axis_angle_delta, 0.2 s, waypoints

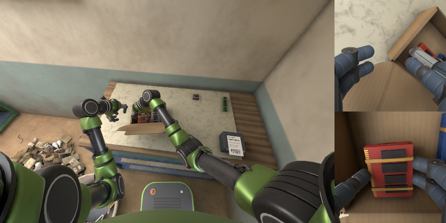R 548 171 924, 0 7 -100, 7 -100 -7, 50, tips 0 -33 145, 12 34 146, -12 34 146. L 503 273 1042, 26 1 -97, 62 -77 16, 40, tips 0 29 145, 12 -28 147, -12 -28 147. Base. Head 0 56. Camera 105 2 1670, 56 0 -83, 0 -100 0

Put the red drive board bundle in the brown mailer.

right position: -0.1 -0.1 -3.1; rotation: 0.27 0.75 -0.60 0.3; gripper: 3.5; thumb: 0.0 1.6 -0.3; index: 0.0 -1.4 -0.3; middle: 0.0 -1.4 -0.3
left position: 0.0 0.0 0.0; gripper: 4.0; thumb: 0.0 -0.1 0.0; index: 0.0 0.0 0.0; middle: 0.0 0.0 0.0
base: 0.0 0.0 0.0
head: 0.1 0.0
